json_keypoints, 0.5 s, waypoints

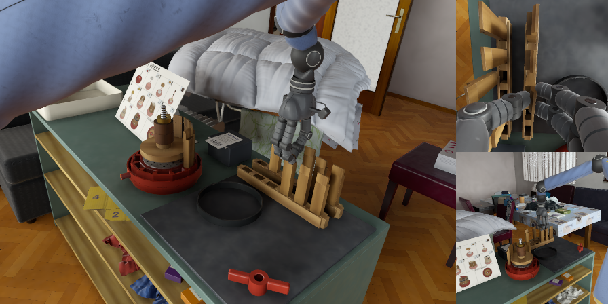R 888 -120 173, 0 0 -100, -100 -3 0, 2, tips 0 -12 176, 15 13 177, -15 12 178. Base. Camera 229 -636 600, 57 68 -47, 78 -62 6
{"arm": {"points": [888.3, -120.4, 292.6, 899.3, -119.9, 172.6, 877.2, -120.6, 172.6], "thumb": [0.0, -12.2, 175.9], "index": [15.2, 13.0, 177.4], "middle": [-15.2, 11.9, 178.0]}, "base": [0.0, 0.0, 0.000]}

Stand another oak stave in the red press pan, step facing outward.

{"arm": {"points": [867.6, -95.9, 367.4, 876.7, -98.4, 247.3, 857.3, -93.5, 247.4], "thumb": [0.0, 16.0, 159.9], "index": [15.2, -9.1, 167.0], "middle": [-15.2, -11.6, 166.6]}}
